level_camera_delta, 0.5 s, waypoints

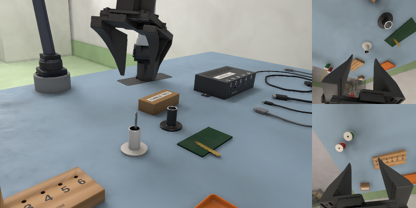R -269 134 247, -1 100 0, 75 1 66, 75. L -27 127 477, -10 95 -28, 94 0 -33, 60. Camera 262, 2 37 93, 100 -5 0

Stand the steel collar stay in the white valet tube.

done
